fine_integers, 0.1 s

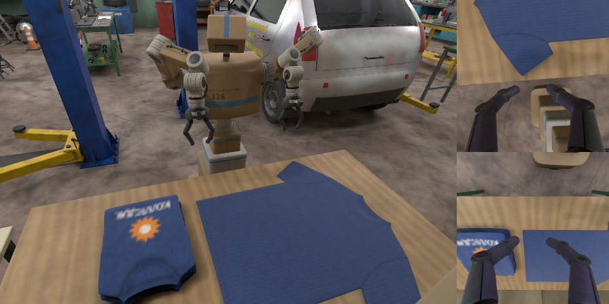R 498 -231 1003, 18 0 -98, 0 100 0, 45, tips 0 -31 146, 0 30 146. L 451 202 984, 25 0 -97, 0 -100 0, 45, tips 0 31 146, 0 -30 146. Base. Camera 1350 -357 1574, -78 22 -59, 26 96 2
49792,-23074,100271,31,29557,40,4473,0,-3110,14605,0,3023,14611,45057,20153,98423,-31129,5,-3951,4520,0,3145,14630,0,-3035,14649,0,0,0

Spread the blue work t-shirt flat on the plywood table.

52118,-23214,97906,14,28905,39,4454,0,-3082,14568,0,3059,14617,45831,20858,96328,-31053,-8,-4829,4543,0,3133,14630,0,-3047,14706,-8,-22,-1
